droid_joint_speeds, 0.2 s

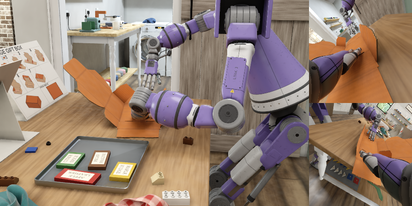R joints 102 70 -101 88 123 -58 -88, 435 -323 813, 0 -6 -100, 1 100 -6, 30, tips 56 104 74, 27 144 97, 5 154 101, -18 146 96. L joints 27 30 -8 105 71 -75 -63, 400 150 750, 6 -17 -98, -25 95 -17, 30, tips 55 -104 74, 27 -143 96, 5 -154 101, -18 -146 97. Torso joints 416. Base. Camera 164 1384 1248, 15 -95 -29, -99 -16 1

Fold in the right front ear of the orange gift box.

[-0.23, 0.50, 0.02, 0.34, -0.02, 0.00, -0.34, 0.68, 0.000, 0.000, 0.000, 0.000, 0.000, 0.000, 0.000, 0.000, 0.000, 0.000, 0.000, 0.000, 0.00, 0.00, 0.00, -0.01, 0.00, 0.00, 0.00, 0.84, 0.000, 0.000, 0.000, 0.000, 0.000, 0.000, 0.000, 0.000, 0.000, 0.000, 0.012, 0.014, 0.000, 0.000, 0.000, 0.00]
